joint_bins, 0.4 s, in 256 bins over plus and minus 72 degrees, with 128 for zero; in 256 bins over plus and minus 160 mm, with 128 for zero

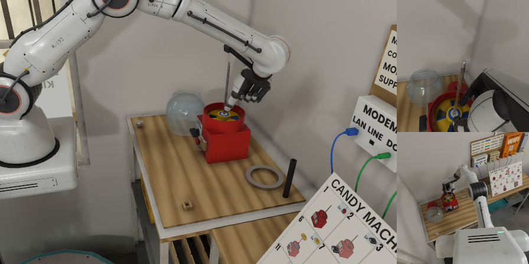R joints 9 42 74 20 86 -96, 684 74 199, -34 23 -91, 60 80 -2, 14, tips 22 42 176, 22 92 177, 9 61 104, -14 57 93, -30 55 84. Torso joints 589. Base. Camera 248 -882 701, 28 81 -51, 95 -30 5

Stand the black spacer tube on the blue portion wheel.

133 116 145 143 104 148 29 128 125 129 128 131 129 128 128 128 128 128 129 128 128 128 128 128 128 128
